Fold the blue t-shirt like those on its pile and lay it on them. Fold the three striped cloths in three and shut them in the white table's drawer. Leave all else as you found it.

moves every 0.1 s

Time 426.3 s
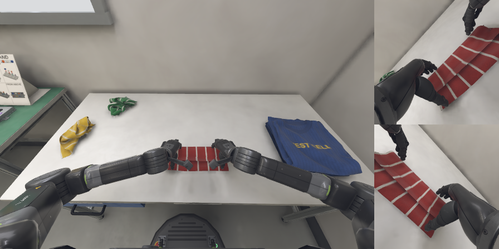C548 R536645330498600510477490597092t515493625i521600625m504600625r487601622l472599605e615598268 L486646329502600509476509403092t515507625i521400625m504400625r488399622l472400605e401606281 E500547

R501481494496500499500 L498481495497500501500
R500485496 L498486496498500501500
R500492498498499500500 L499492497
hold
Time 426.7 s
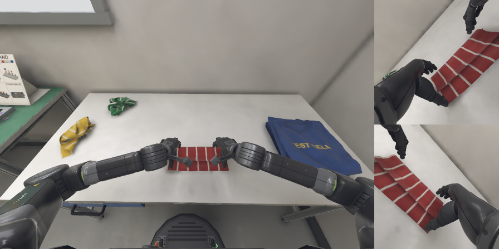C548 R536640328499600505476495597092t515493625i521600625m504600625r487601622l472599605e616595270 L485640327501600506476506403092t515507625i521400625m504400625r488399622l472400605e401604283 E500547

R500499500500500500500
hold
L500499500
R499500501 L500499501
R498501506501499500500 L502501506501501499500
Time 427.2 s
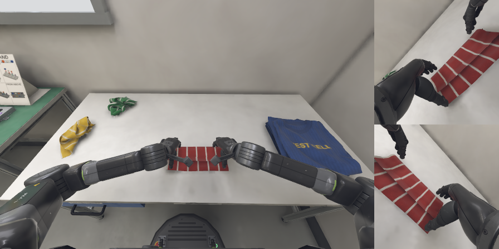C548 R536640328499600505476495597092t515493625i521600625m504600625r487601622l472599605e616595270 L485640327501600506476506403092t515507625i521400625m504400625r488399622l472400605e401604283 E500547

R496502512502498500500 L504503513502503499500
R494504520504496501500 L506504521504504499500
R492506527506495502500 L507505528505505498500
R492506529506495502500 L508506530506505498500e504496507
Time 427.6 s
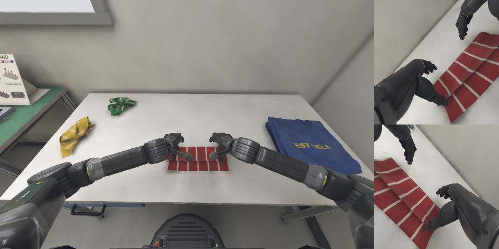C548 R534642336497599510471489595092t515493625i521600625m504600625r487601622l472599605e614597272 L488642336503599510470511405092t515507625i521400625m504400625r488399622l472400605e403604284 E500547

R492506529506495502500 L509506530506505498500
R491506529506495502500 L509506530506505498500
R492507526506495502500 L508506527506505498500
R495508516 L505508517504503498500
